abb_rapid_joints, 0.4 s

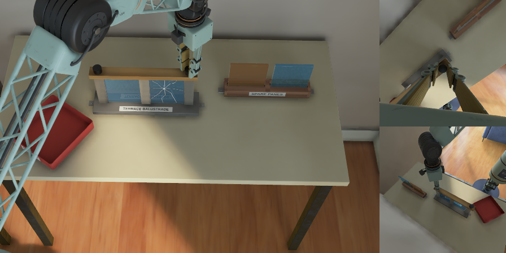R joints 35 46 81 0 53 -168, 764 -522 225, 0 0 -100, -73 -68 0, 29. Torso joints 161. Camera -313 -532 1614, 52 0 -85, 2 -100 1
MoveAbsJ [35.5,45.8,81.1,0.2,53.1,-168.4], vmax, fine, tool0;
g_MoveTo 28.6;
Set_torso [161.0];

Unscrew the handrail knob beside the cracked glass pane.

g_MoveTo 43.6;
